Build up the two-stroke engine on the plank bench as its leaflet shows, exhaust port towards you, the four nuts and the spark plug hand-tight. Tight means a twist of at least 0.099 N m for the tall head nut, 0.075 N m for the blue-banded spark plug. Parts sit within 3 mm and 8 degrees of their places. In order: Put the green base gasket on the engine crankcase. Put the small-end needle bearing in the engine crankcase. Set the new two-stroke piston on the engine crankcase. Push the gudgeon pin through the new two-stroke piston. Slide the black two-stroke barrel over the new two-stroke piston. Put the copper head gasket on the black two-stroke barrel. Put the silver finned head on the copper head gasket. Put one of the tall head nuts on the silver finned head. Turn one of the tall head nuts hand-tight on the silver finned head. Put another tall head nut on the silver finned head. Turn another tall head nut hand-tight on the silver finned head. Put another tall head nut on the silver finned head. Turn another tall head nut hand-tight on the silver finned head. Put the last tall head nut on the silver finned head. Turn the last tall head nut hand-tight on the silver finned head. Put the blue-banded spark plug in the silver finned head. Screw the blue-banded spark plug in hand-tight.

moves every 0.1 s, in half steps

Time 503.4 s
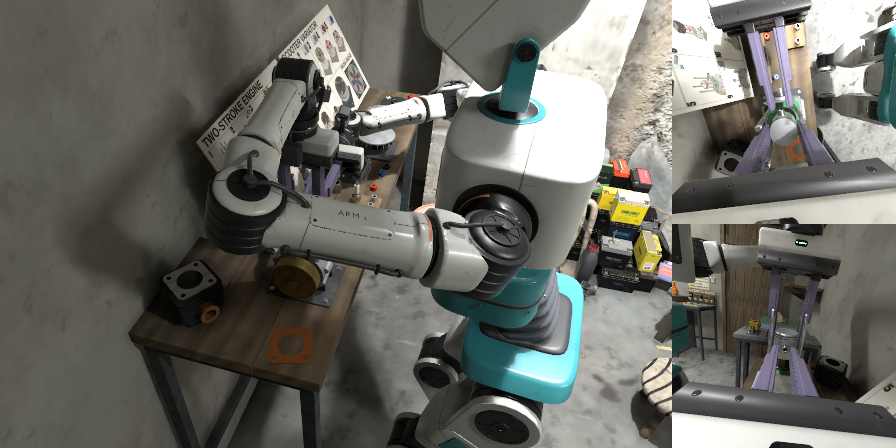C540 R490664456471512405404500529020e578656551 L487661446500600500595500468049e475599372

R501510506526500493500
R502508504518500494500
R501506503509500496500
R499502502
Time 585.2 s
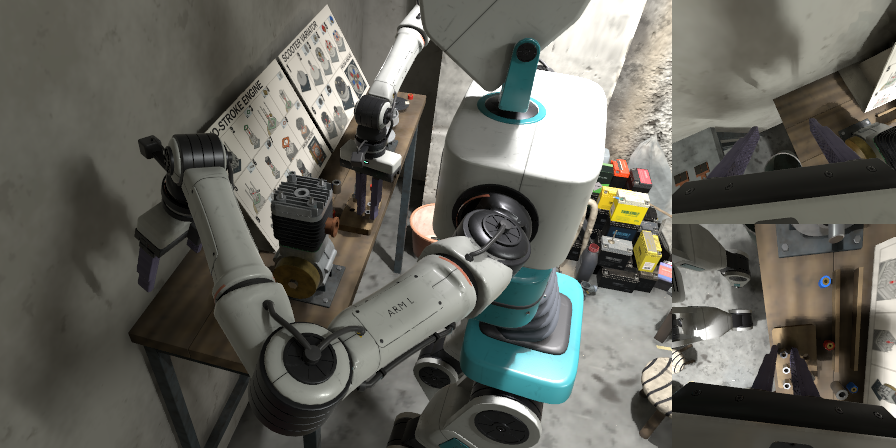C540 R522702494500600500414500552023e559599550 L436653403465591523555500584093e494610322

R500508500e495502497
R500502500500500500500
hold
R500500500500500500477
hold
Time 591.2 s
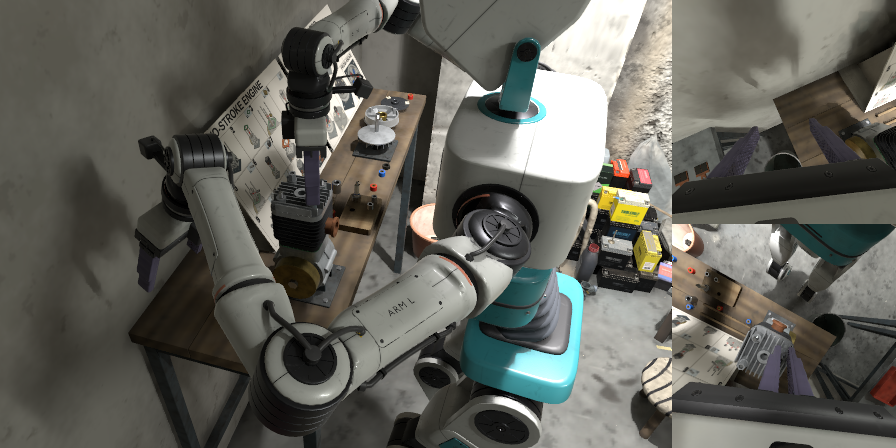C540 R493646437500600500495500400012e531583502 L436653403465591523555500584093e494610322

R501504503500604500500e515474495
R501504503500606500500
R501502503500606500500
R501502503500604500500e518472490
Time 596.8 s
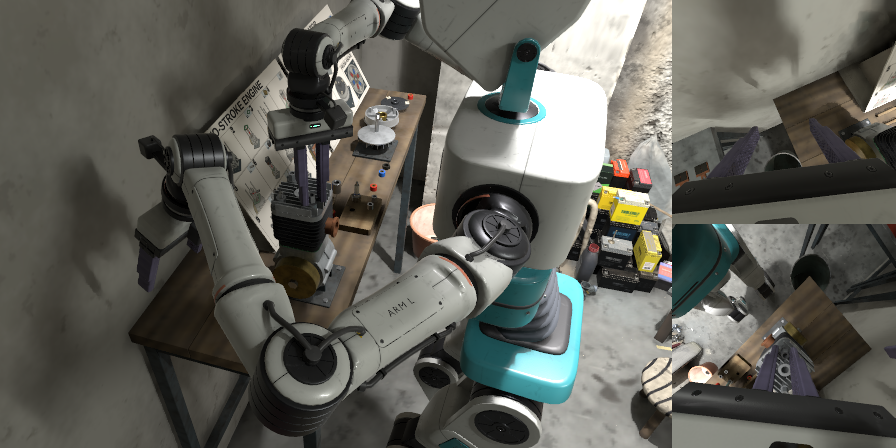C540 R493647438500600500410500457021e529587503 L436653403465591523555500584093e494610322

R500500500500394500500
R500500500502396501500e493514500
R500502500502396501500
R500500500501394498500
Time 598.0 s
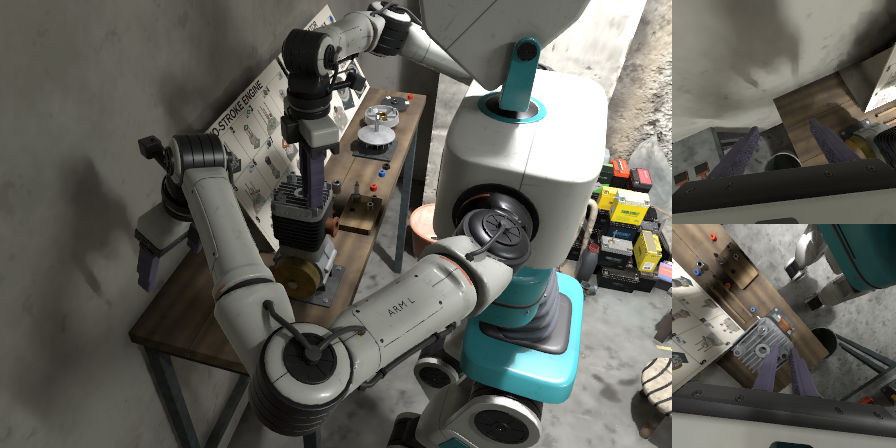C540 R493647438500600500539500408021e526595503 L436653403465591523555500584093e494610322

hold
hold
hold
R500500500500502500500
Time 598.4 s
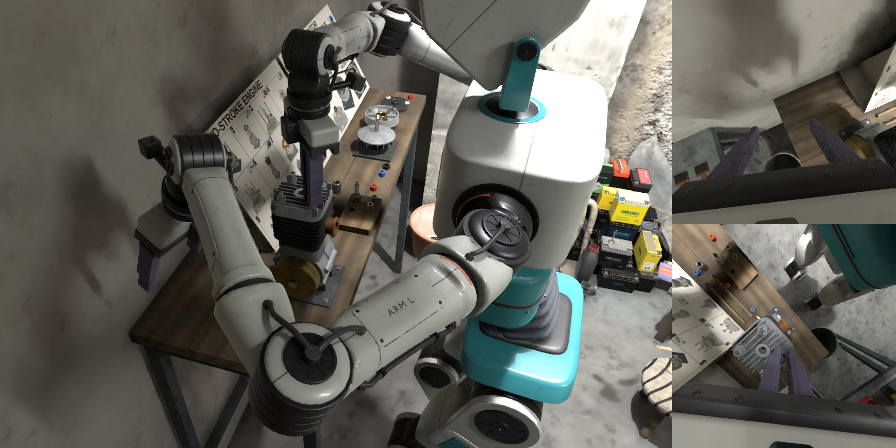C540 R493647437500600500538500408012e526595503 L436653403465591523555500584093e494610322

R500500500500536500500
R500500500500582500500
R500500500500604500500e511476502
R500500500500608500500
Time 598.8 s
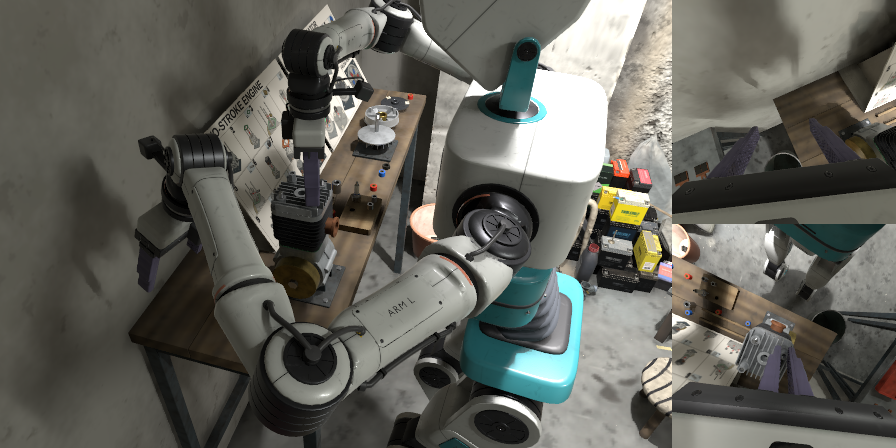C540 R493647437500600500489500401012e527592503 L436653403465591523555500584093e494610322

R501500503500608500500
R501500503500608500500
R501500503500610500500
R502500504500610500500
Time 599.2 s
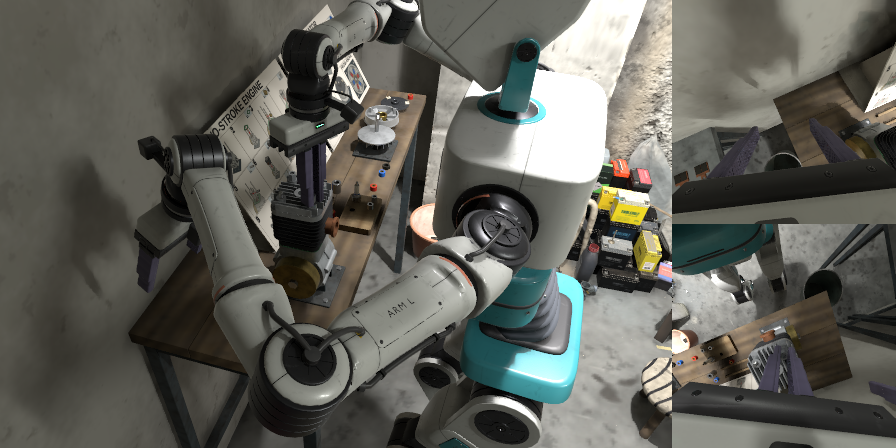C540 R492647437500600500419500441012e529588502 L436653403465591523555500584093e494610322

R502500504500608500500
R502500504500608500500e514472500
R504500505500608500500
R504500505500608500500
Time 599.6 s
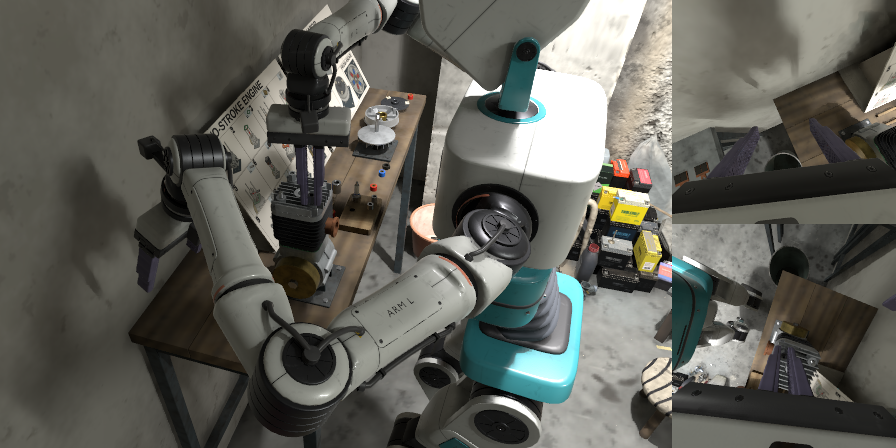C540 R492647437499600500402499520012e531582501 L436653403465591523555500584093e494610322

R506500506500610500500
R506500506500610500500e519470493
R507500504501608498500e519468488
R507500504501608498500e517470487
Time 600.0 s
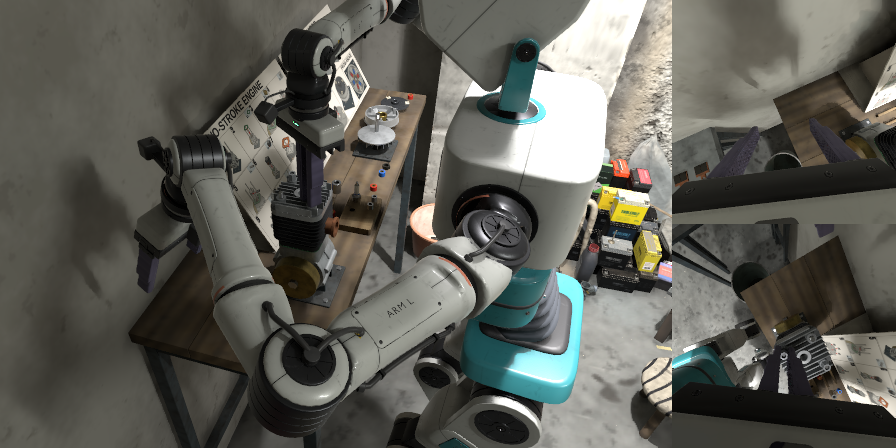C540 R492647437499600500449500586012e535576500 L436653403465591523555500584093e494610322

R508500503501608498500e517472487
R508500503499608497500e520472484
R508500503499608497500
R509500501499608497500
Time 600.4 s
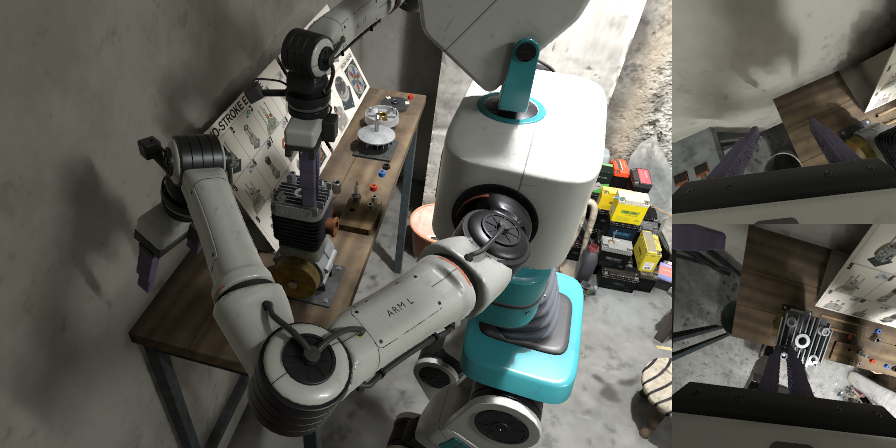C540 R492647437499600500529501596012e539570496 L436653403465591523555500584093e494610322

R509502501499608497500
R509502501499608497500
R507502500499608497500
R507502500499608497500
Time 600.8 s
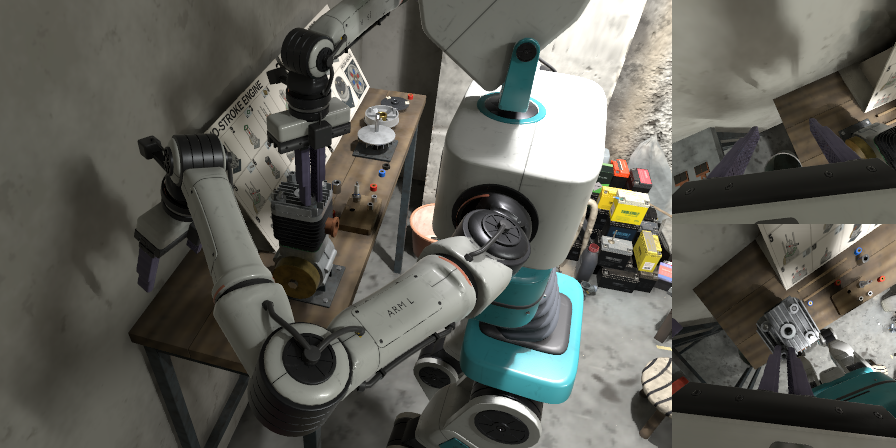C540 R492647438499600500590501543012e543564491 L436653403465591523555500584093e494610322

R506502499498608499500
R506502499500604500500e527474460
R506502499500570500500
R504502498500528500500
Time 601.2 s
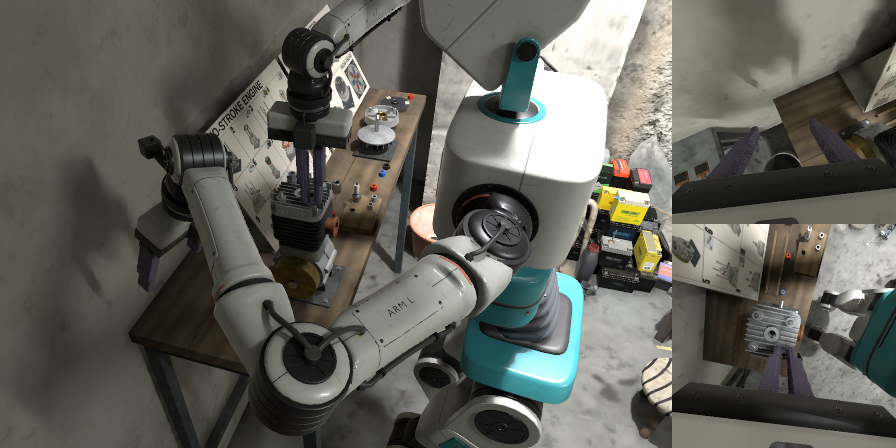C540 R492647438499600500596501473012e548560485 L436653403465591523555500584093e494610322

hold
hold
R504500498501498498510
R504500498501498498509
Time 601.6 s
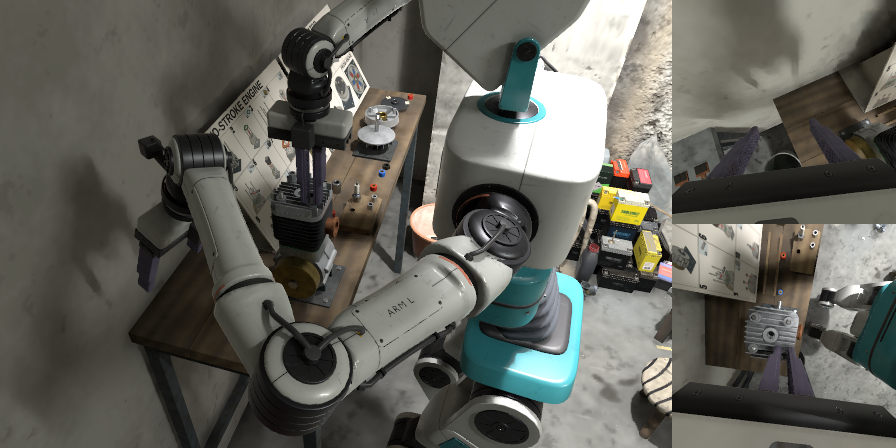C540 R492647438499600500596501471012e548560484 L436653403465591523555500584093e494610322

hold
hold
R500500500500496500500
R499502502500464500500
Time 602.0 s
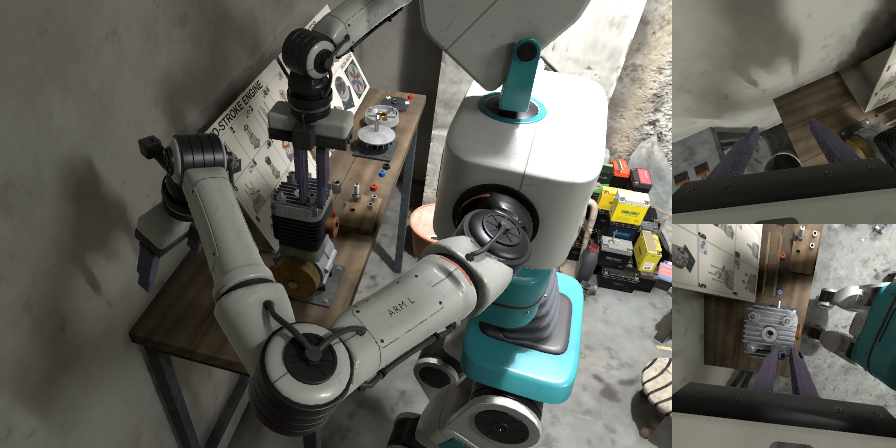C540 R493647437500600500596500472021e548560484 L436653403465591523555500584093e494610322

R500502500500422500500
R500500500500398500500
R500500500500394500500
R500500500500396500500
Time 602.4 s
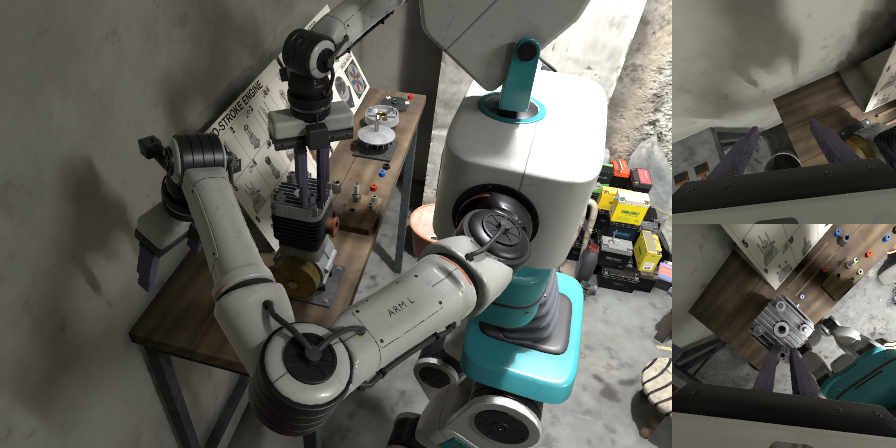C540 R493647438500600500592500540021e544564491 L436653403465591523555500584093e494610322

R500500500500396500500
R500500500500394500500
R500500500500394500500
R500500500500396500500e483524515
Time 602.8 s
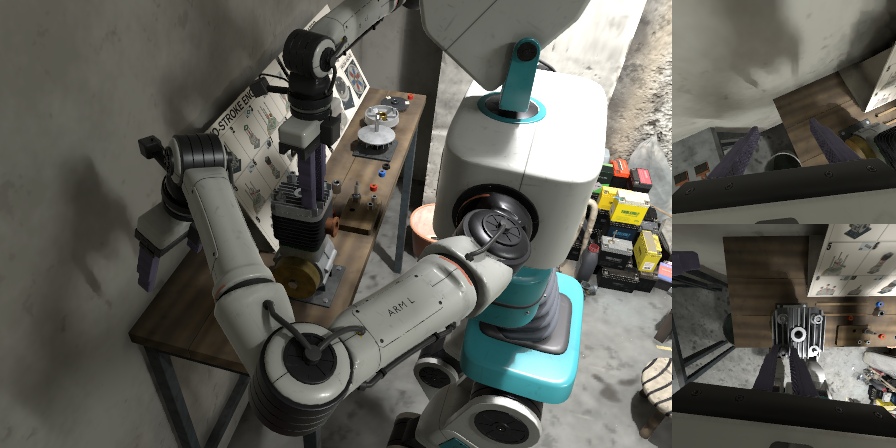C540 R493647438500600500535500594021e539570497 L436653403465591523555500584093e494610322

R498500499500396500500
R500500500500394500500
R500500500500394500500
R500500500500396500500
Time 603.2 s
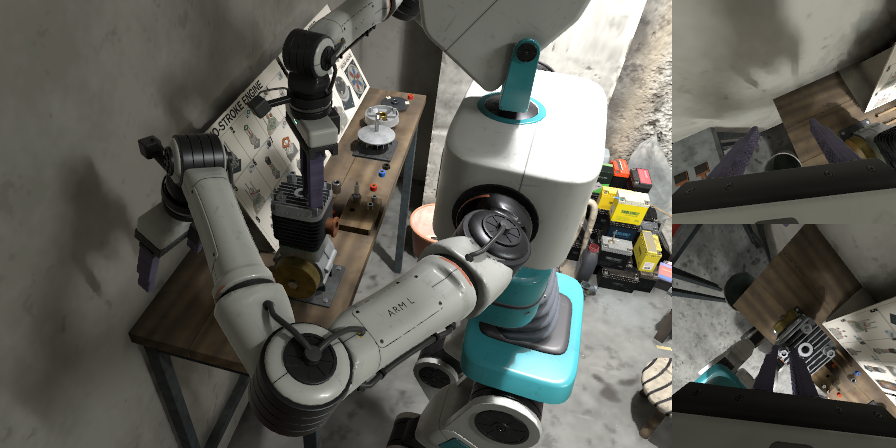C540 R493647437500600500456500590021e535576500 L436653403465591523555500584093e494610322

R500500500502396501500
R500500500502396501500e487520506
R500500500501396498500
R500500500500394500500
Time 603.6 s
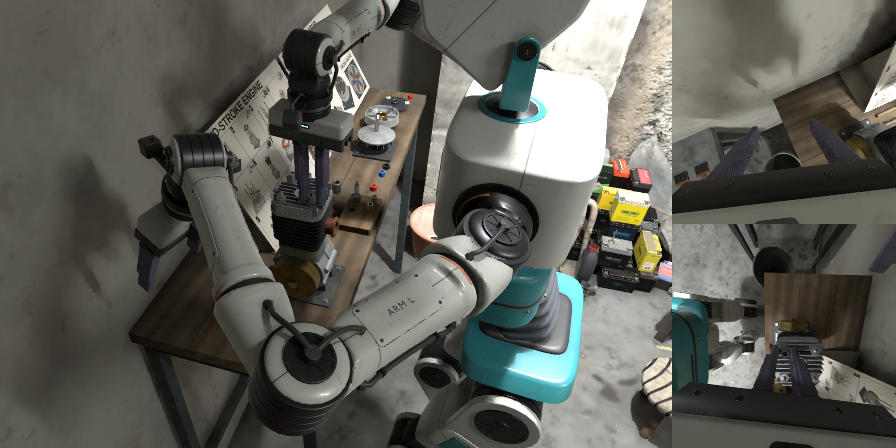C540 R493647437500600500405500532021e532582502 L436653403465591523555500584093e494610322

R500502500500394500500
R500500500500394500500
R500500500501396498500
R500500500501396498500e494516501
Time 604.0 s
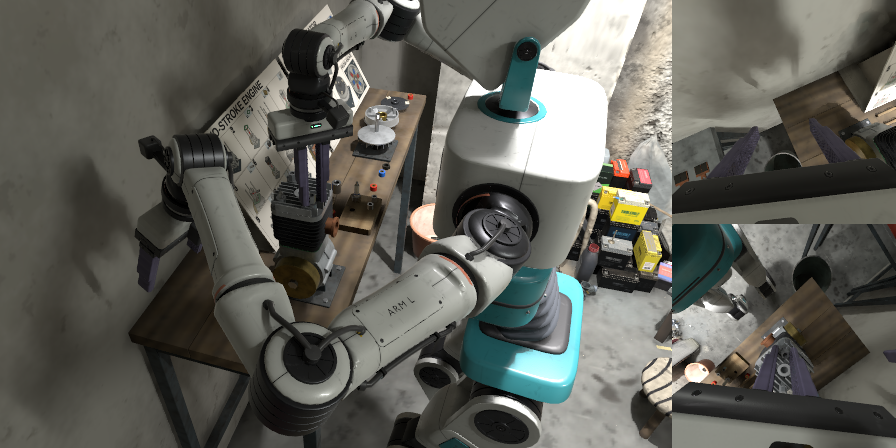C540 R493647438500600500411500453021e529588503 L436653403465591523555500584093e494610322

R500502500500394500500
R500500500502394501500
R500500500502396501500
R501500498500396500500
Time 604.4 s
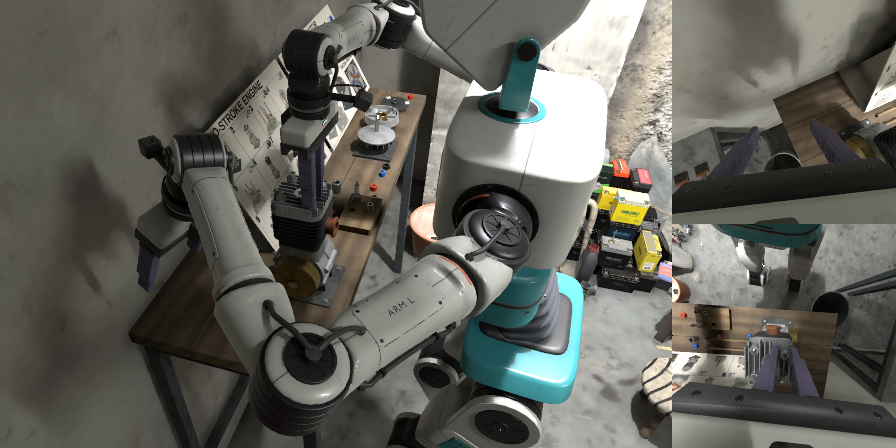C540 R493647438500600500472500404021e527592503 L436653403465591523555500584093e494610322

R500500500500398500500
R500500500500430500500
R500500500500472500500
R500500500
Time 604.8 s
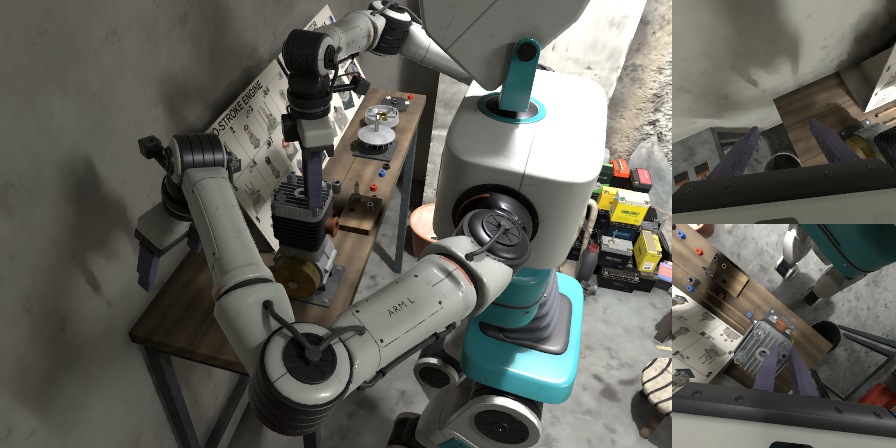C540 R493647437500600500523500403021e526595503 L436653403465591523555500584093e494610322

R500500500502500501479
hold
hold
hold
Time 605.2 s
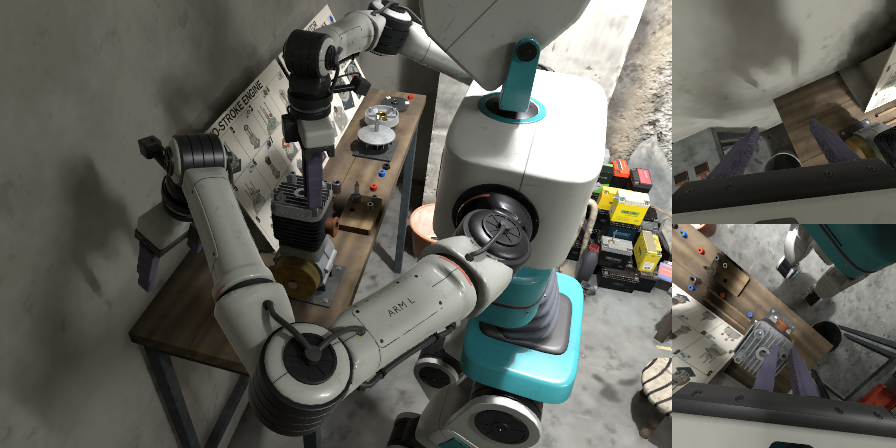C540 R493647437499600500524500403021e526594503 L436653403465591523555500584093e494610322

hold
hold
R500500500500504500500
R500500500500538500500
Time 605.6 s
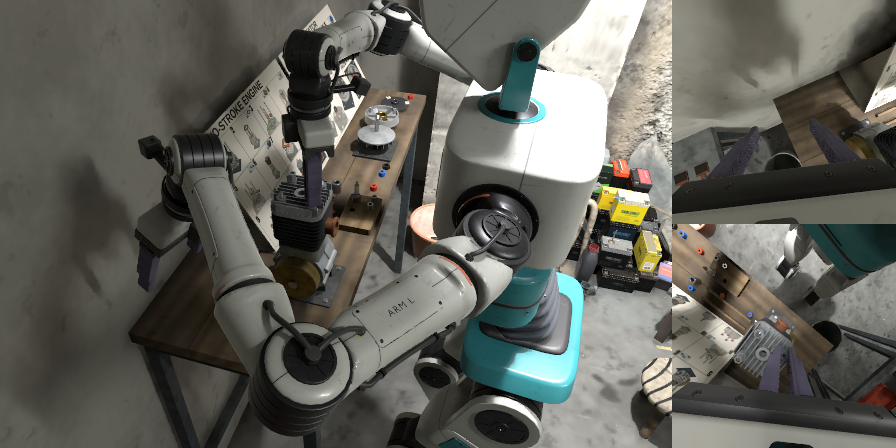C540 R493647437499600500522500403012e526594503 L436653403465591523555500584093e494610322

R500500500498582499500
R500500500498604499500e509478501
R499500502500608500500
R501500503500608500500
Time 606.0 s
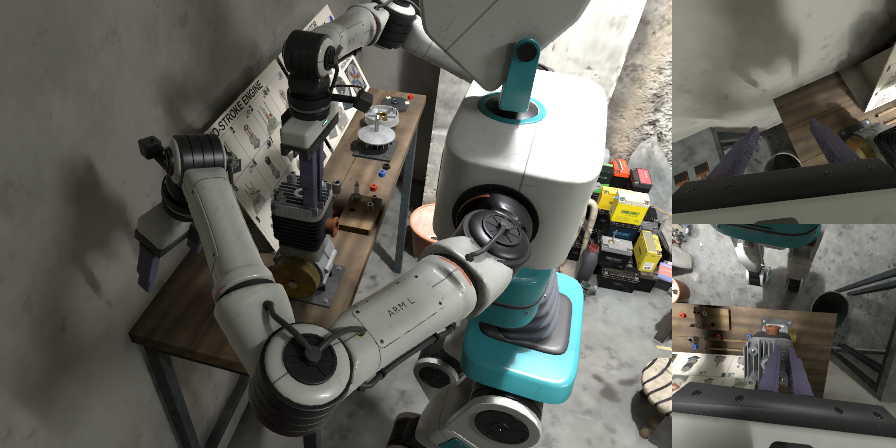C540 R493647437500600500453500412012e528590503 L436653403465591523555500584093e494610322

R501500503500608500500
R502500504500608500500
R501500506500608500500
R501502506498610499500e513474501
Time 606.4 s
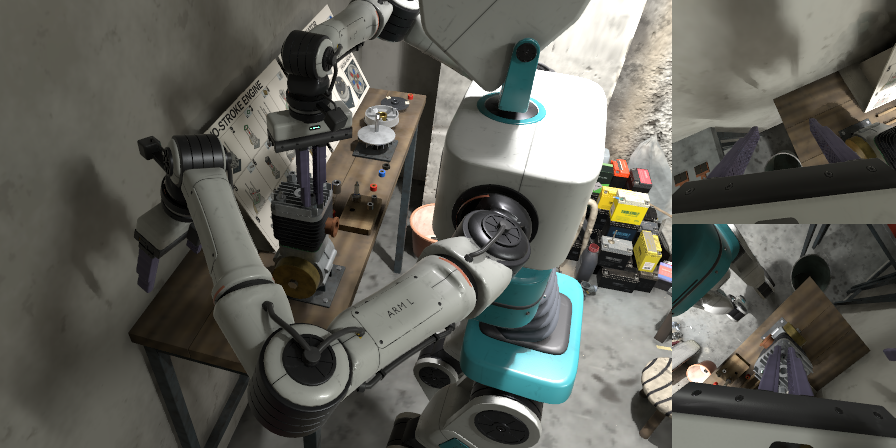C540 R492647437500600500403500474012e530586502 L436653402465591523555500584093e494610322

R503502507500610500500
R504502505500608500500
R506502506501608498500
R506502506501608498500
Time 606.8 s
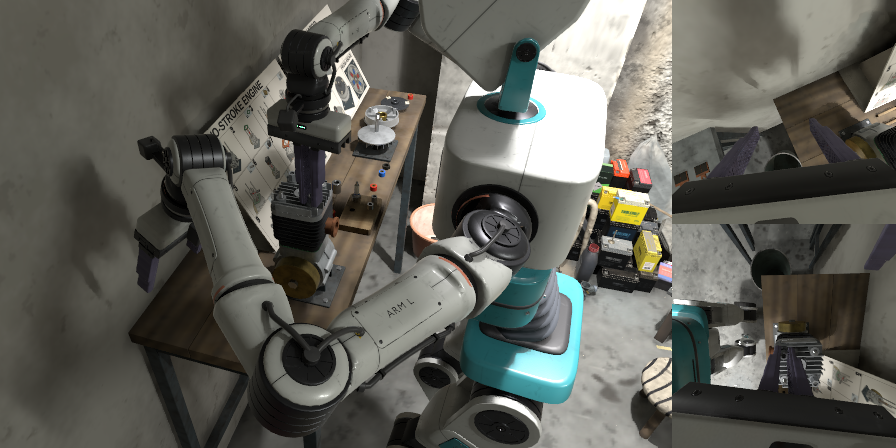C540 R492647437499600499416500554012e532580501 L436653403465591523555500584093e494610322

R507502504501608498500
R507502504501608498500e519468488
R508502505501608498500
R510502504501608498500
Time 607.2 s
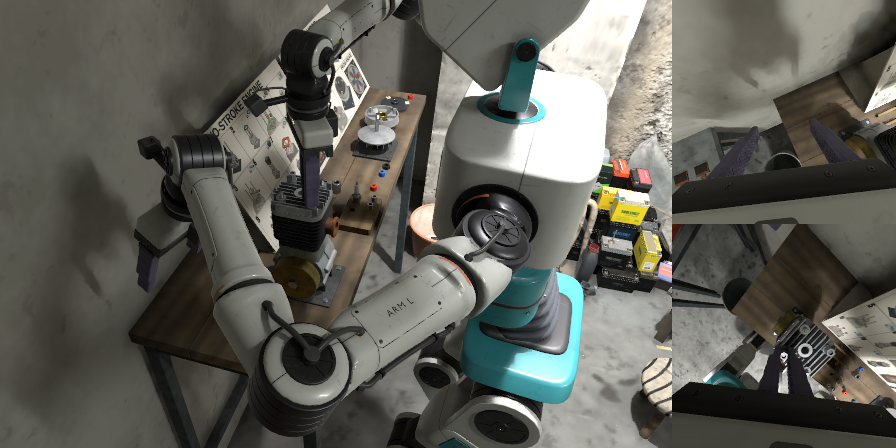C540 R492647437499600500484500599012e536574499 L436653403465591523555500584093e494610322

R508502503499608497500
R509502501499608497500
R509502501499608497500
R509502501499608497500e526468474
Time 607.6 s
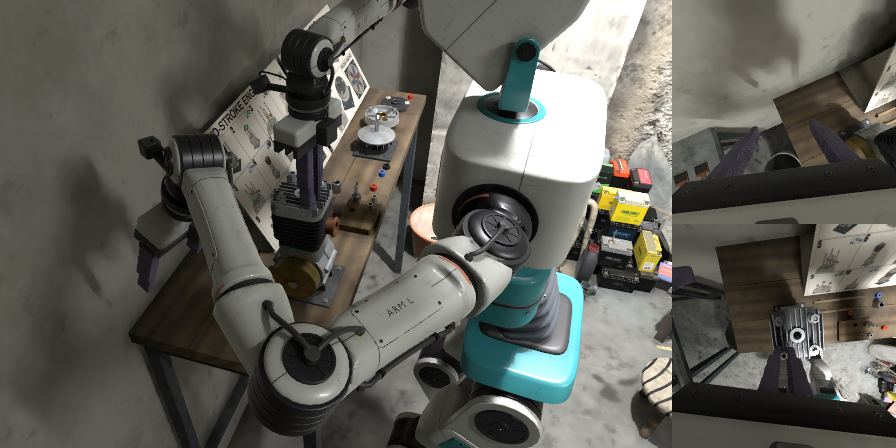C540 R492647438499600500562501579012e540569495 L436653403465591523555500584093e494610322

R507502500499608497500e526468469
R508502498501608498500
R507502497500608500500
R506502499498608499500
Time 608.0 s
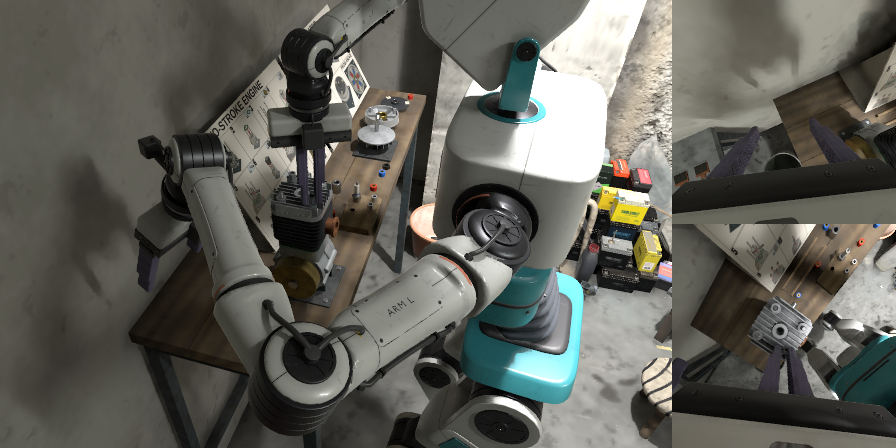C540 R492647438499600500600501507012e546562488 L436653403465591523555500584093e494610322

R506502499498606499500
R504502498500572500500
R504502498500528500500
hold
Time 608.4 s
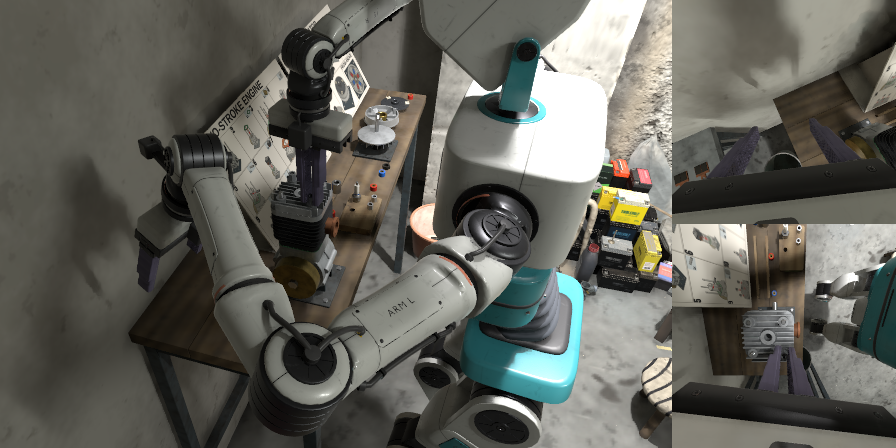C540 R492647438499600500590500455012e549559483 L436653403465591523555500584093e494610322

hold
R503502499500498500510
R503502499500498500509
hold
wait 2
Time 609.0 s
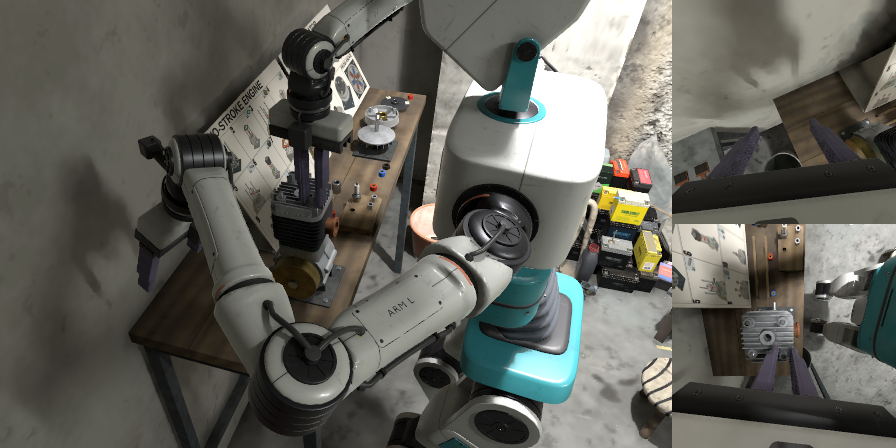C540 R493647438500600500590500455021e549559484 L436653403465591523555500584093e494610322

hold
R498500499500482500500
R501500498500442500500
R500500500500408500500
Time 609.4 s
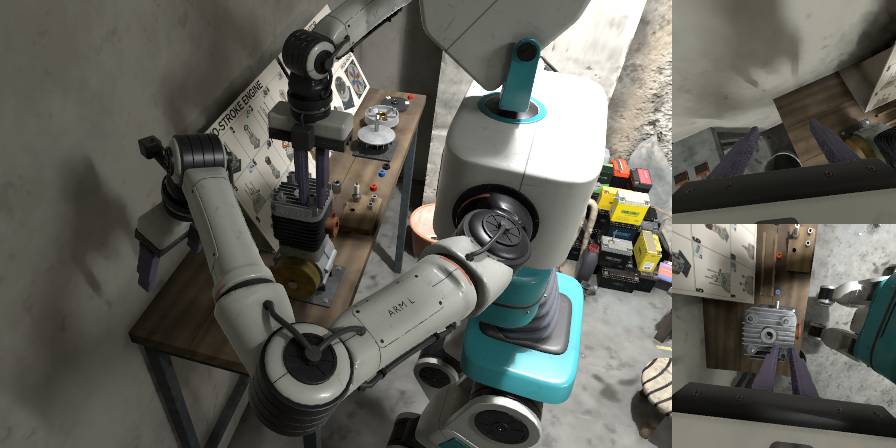C540 R493647437500600500597500475021e548560485 L436653403465591523555500584093e494610322

R499500502500396500500
R500500500500396500500
R500498500500396500500
R500500500502394501500
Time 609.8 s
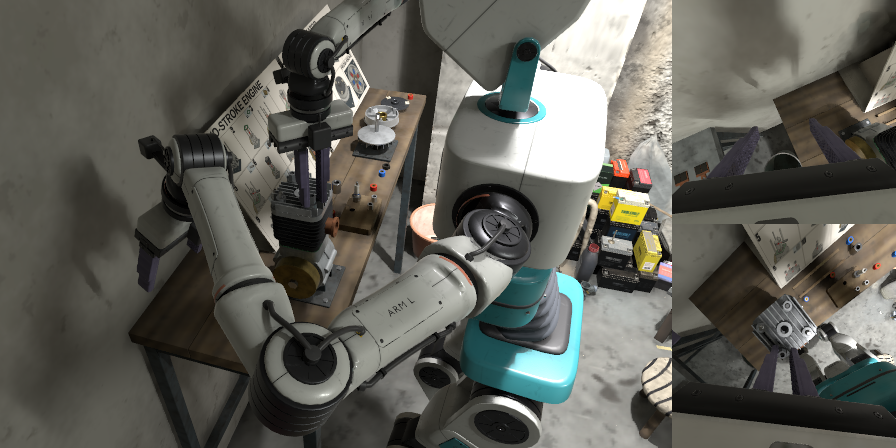C540 R493647438500600500586500552021e542566493 L436653403465591523555500584093e494610322

R498500499500394500500
R500500500500396500500
R500500500500396500500e483524515
R500502500500394500500
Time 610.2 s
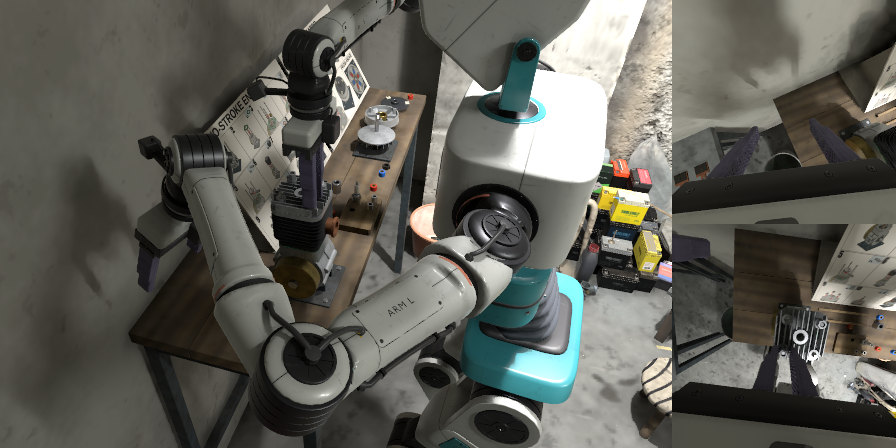C540 R493647438500600500522500598021e538572497 L436653403465591523555500584093e494610322

R500500500500394500500
R500500500500396500500
R500500500502396501500
R500500500502394501500
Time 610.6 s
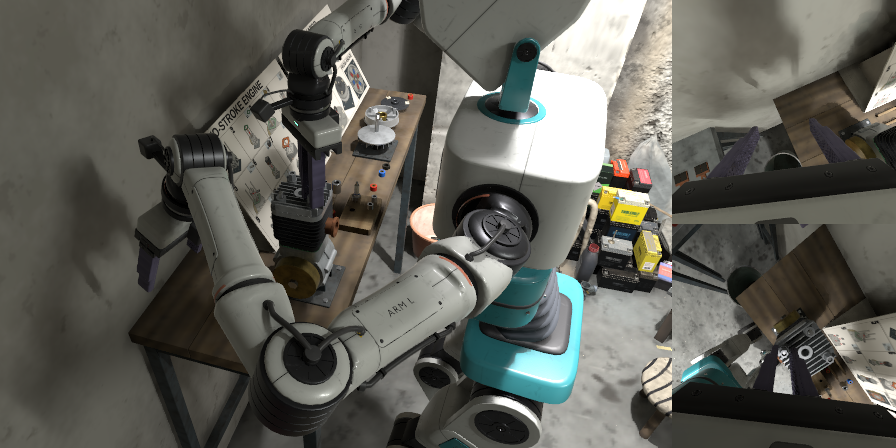C540 R493647438500600500445500584021e534578500 L436653403465591523555500584093e494610322

R500500500500394500500e487522509
R500502500500396500500
R500500500500396500500
R500500500501394498500
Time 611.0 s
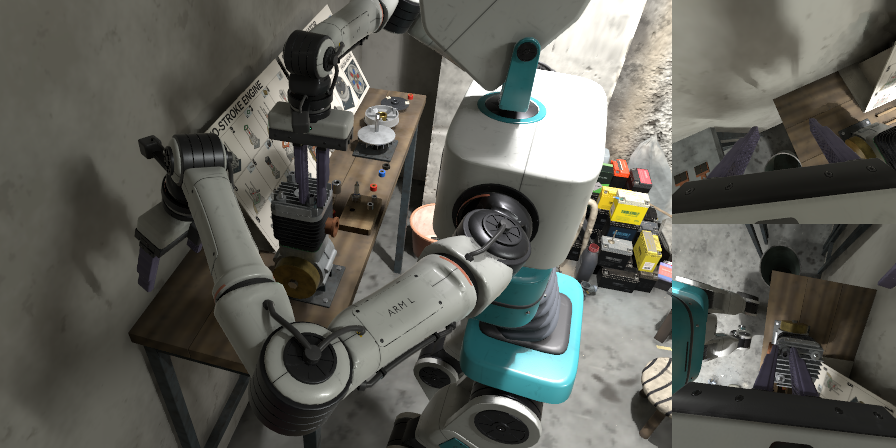C540 R493647438500600500402500518021e531583502 L436653403465591523555500584093e494610322

R500500500501394498500
R501502498500396500500
R500500500500396500500
R500500500502394501500e494514501
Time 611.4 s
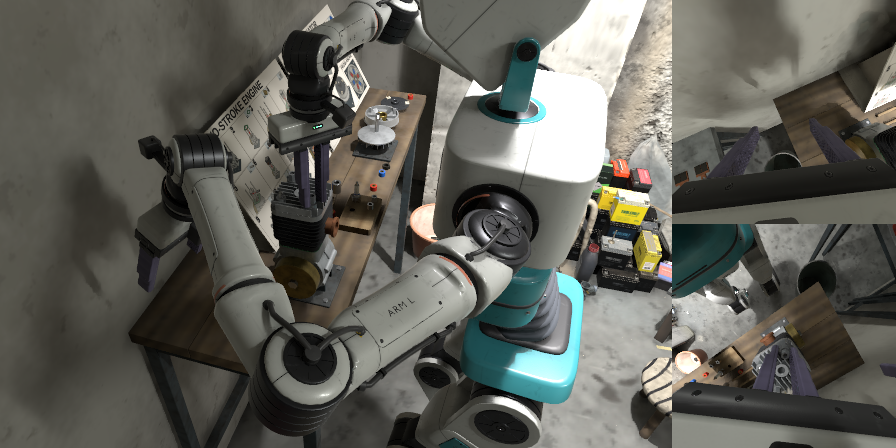C540 R493647438500600500419500442021e528589503 L436653403465591523555500584093e494610322

R500500500502394501500
R500500500500396500500
R500500500501396498500
R500500500501412498500
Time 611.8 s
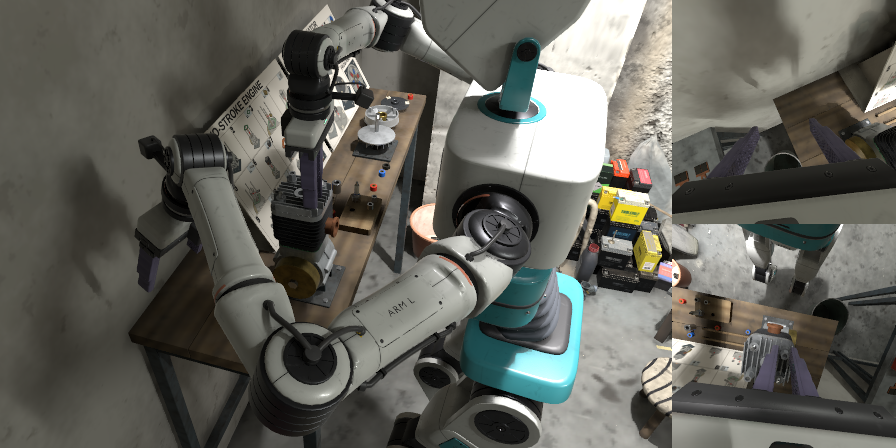C540 R493647438500600500486500401021e527593503 L436653403465591523555500584093e494610322

R500500500500452500500
hold
hold
R500500500500500500479
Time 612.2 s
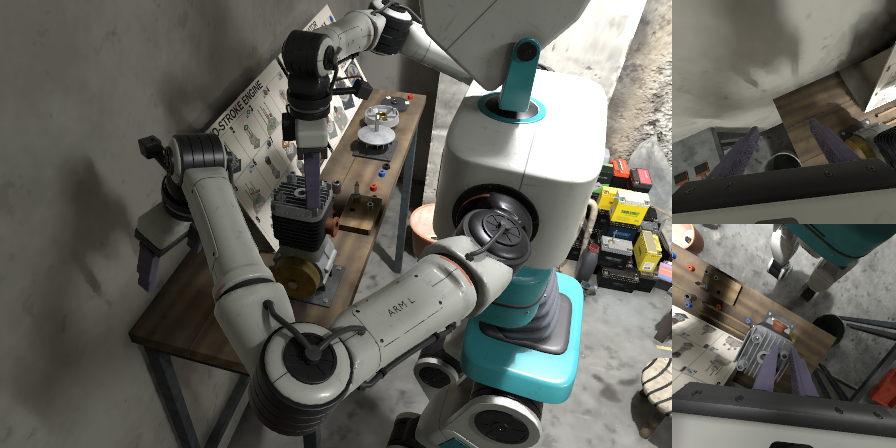C540 R493647438500600500507500400021e526594503 L436653403465591523555500584093e494610322

hold
hold
hold
hold
hold
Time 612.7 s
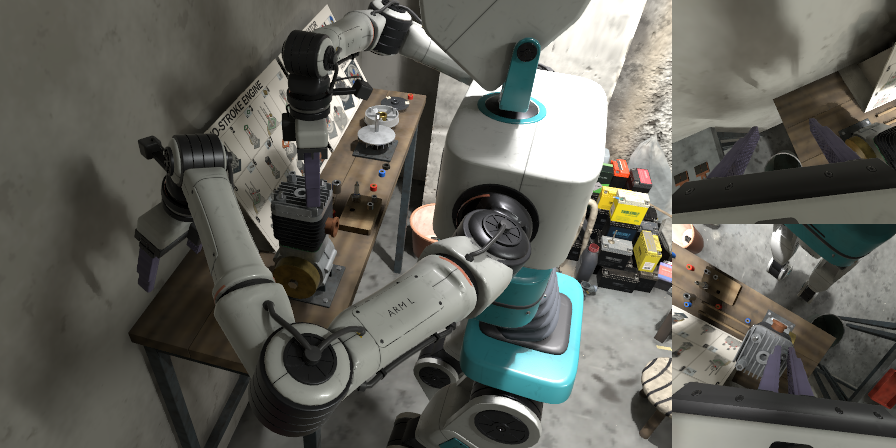C540 R493647437500600500507500400012e526594503 L436653403465591523555500584093e494610322

R499500502502518501500
R499500502502560501500
R499500502500592500500
R501500503500606500500e510474499
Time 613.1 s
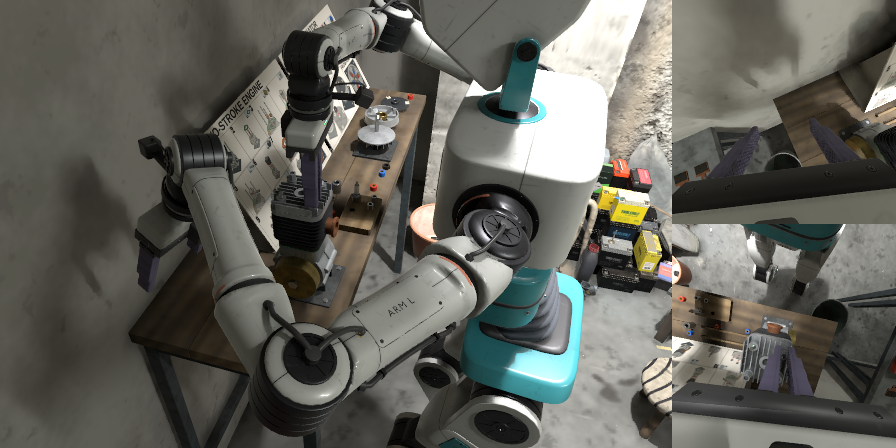C540 R493647437500600500469500405012e527592503 L436653403465591523555500584093e494610322

R501500503500608500500
R501500503500608500500
R501500506500608500500
R501500506500608500500
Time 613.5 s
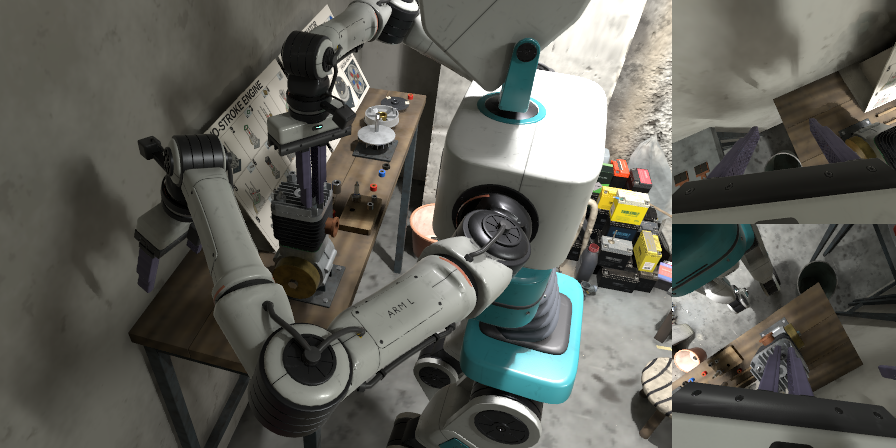C540 R492647437500600500409500458012e529587502 L436653403465591523555500584093e494610322

R501500506500608500500
R504500505500608500500
R504500505500608500500e515470498
R506500506500608500500
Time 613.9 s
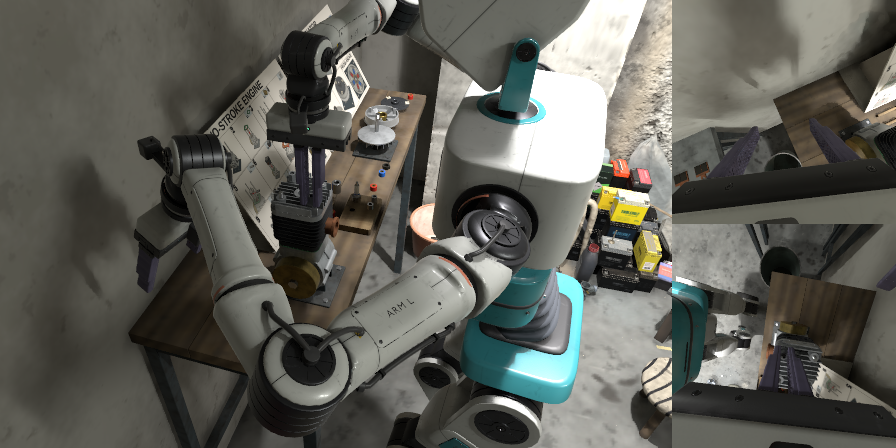C540 R492647437499600500407500537012e531582502 L436653403465591523555500584093e494610322

R506502506501608498500
R507502504501608498500
R507502504501608498500
R508502505501606498500e519468488
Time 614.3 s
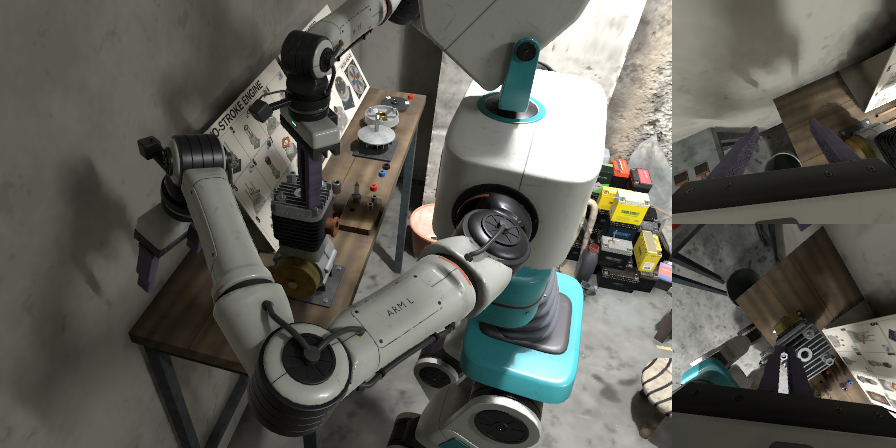C540 R492647437499600500464500593012e534577500 L436653403465591523555500584093e494610322

R510502504499606497500e521466485
R508502503499608497500e520470484
R509502501501608498500
R509502501499608497500
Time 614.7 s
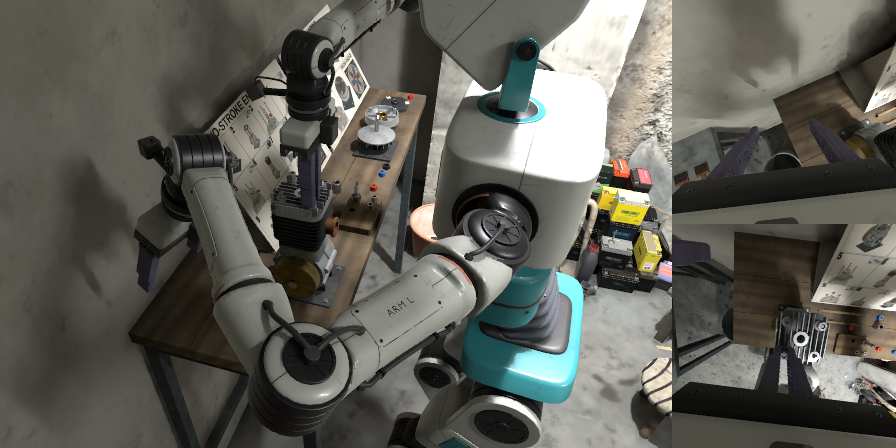C540 R492647437499600500543501591012e539570496 L436653403465591523555500584093e494610322

R509502501499606497500
R507502500499606497500
R508502498499608497500
R508502498498608499500
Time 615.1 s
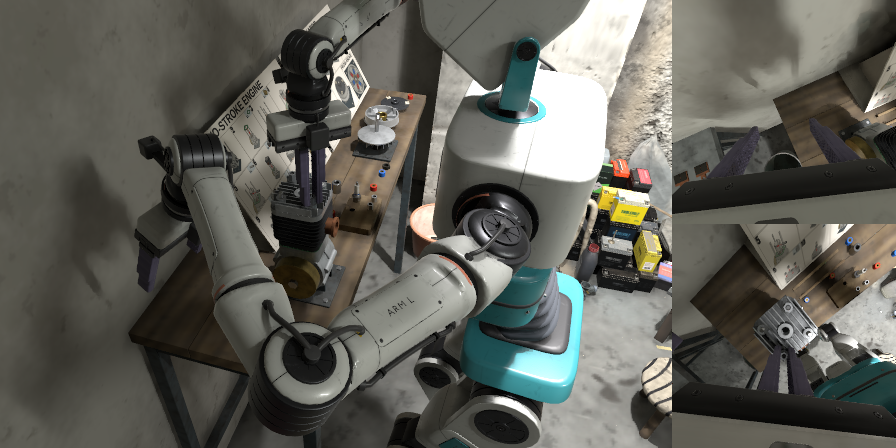C540 R492647438499600500595501531012e543565491 L436653403465591523555500584093e494610322

R506502499498608499500
R506502499500608500500
R504502498500590500500e523482463
R504502498500548500500
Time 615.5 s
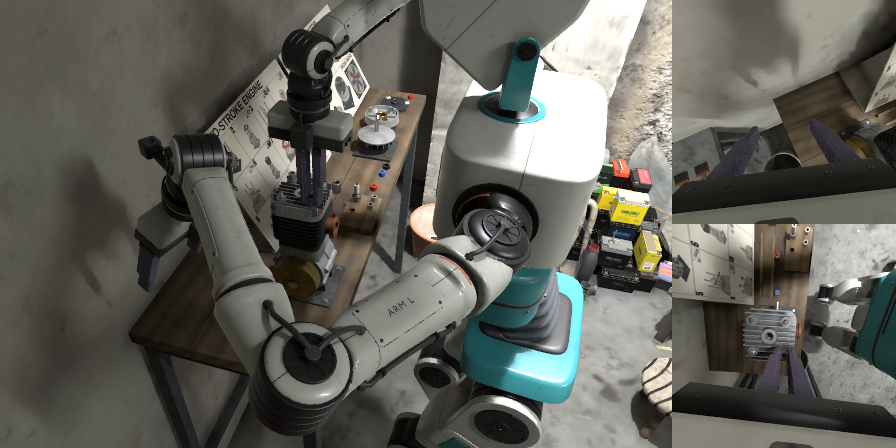C540 R492647438499600500590501457012e548560485 L436653403465591523555500584093e494610322

hold
R503502499500502500500
hold
R503502499500500500510
R503502499500500500509
hold
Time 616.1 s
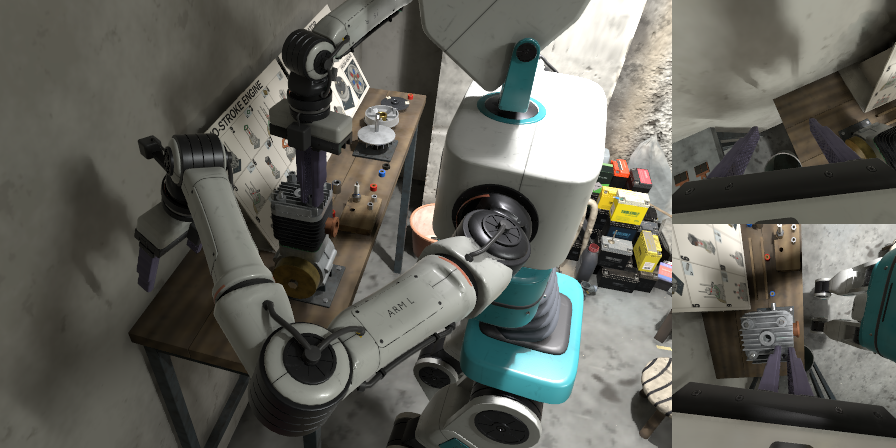C540 R492647438499600500587501451012e549559484 L436653403465591523555500584093e494610322

hold
hold
hold
R498500499500484500500
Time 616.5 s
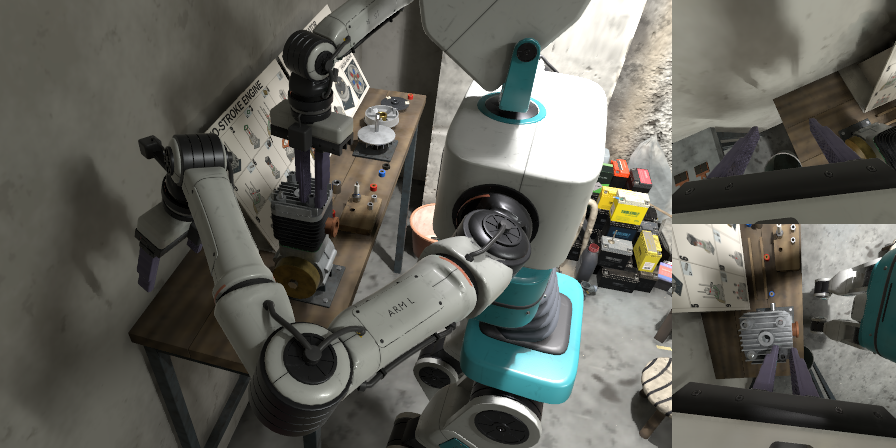C540 R493648438499600500587501451021e549559484 L436653403465591523555500584093e494610322

R500500500500442500500
R500500500501408498500
R500500500501396498500
R498500499500394500500
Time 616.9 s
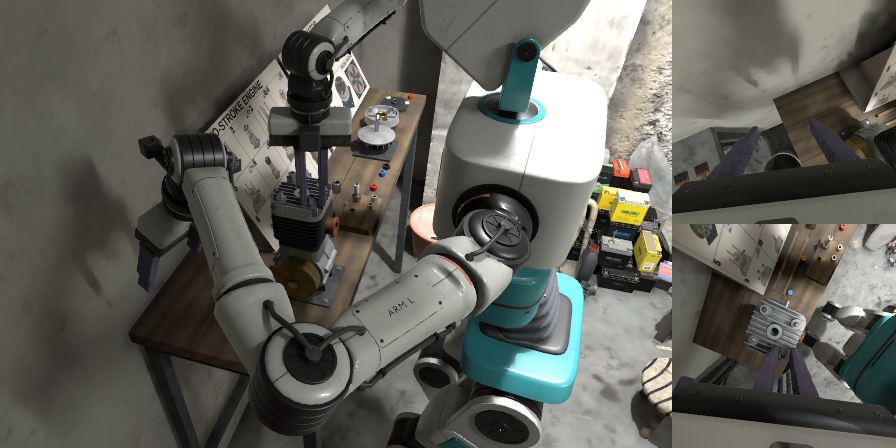C540 R493648438500600500600500509021e544563489 L436653403465591523555500584093e494610322

R500500500500396500500
R502500501500396500500
R500500500500394500500
R500500500500394500500e482522517
